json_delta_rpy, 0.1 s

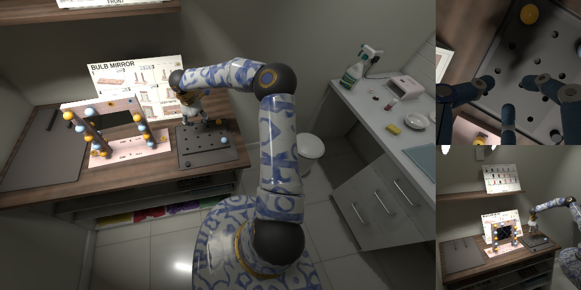R 602 134 118, 20 -15 -97, -98 -5 -19, 38, tips 0 -27 147, 23 13 146, -23 13 146. Base. Head -10 55. Camera 11 139 755, 56 -10 -82, -17 -99 0

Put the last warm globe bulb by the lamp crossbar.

{"arm": {"position": {"x": 7.6, "y": -23.4, "z": -6.7}, "rotation": {"roll": 1.7, "pitch": 2.3, "yaw": 0.4}, "grip": 0.27}}
